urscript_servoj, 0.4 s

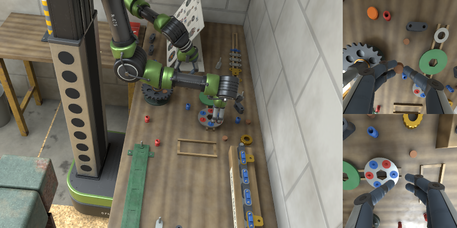R joints 0 5 84 40 -92 85, 486 -149 911, 0 1 -100, 9 -100 -1, 22, tips 0 -20 146, 12 19 147, -12 19 147. L joints -43 -19 112 -31 -66 -128, 339 50 940, 1 0 -100, 100 5 1, 13, tips 0 15 145, 12 -14 147, -12 -15 146. Torso joints 808. Base. Camera 341 -1113 1894, -2 69 -72, 99 12 8
servoj([-0.0004, 0.0861, 1.4602, 0.7012, -1.6092, 1.4893]) # right
rq_move(211) # right
set_thumb([0.000, -0.020, 0.146]) # right
set_index([0.012, 0.019, 0.147]) # right
set_middle([-0.012, 0.019, 0.147]) # right
servoj([-0.7556, -0.3372, 1.9562, -0.5426, -1.1488, -2.2277]) # left
rq_move(229) # left
set_thumb([0.000, 0.015, 0.145]) # left
set_index([0.012, -0.014, 0.147]) # left
set_middle([-0.012, -0.015, 0.146]) # left
set_torso([0.808])
set_base([0.000, 0.000, 0.0000])

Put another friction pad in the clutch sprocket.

servoj([0.0745, 0.2770, 1.1134, 0.6820, -1.5556, 1.3024]) # right
set_index([0.012, 0.018, 0.147]) # right
set_middle([-0.012, 0.019, 0.146]) # right
servoj([-1.0718, -0.5664, 2.0633, -0.5469, -1.0189, -2.2055]) # left
rq_move(255) # left
set_thumb([0.000, 0.008, 0.142]) # left
set_index([0.012, -0.008, 0.144]) # left
set_middle([-0.012, -0.009, 0.144]) # left
set_base([0.000, 0.000, 0.0001])
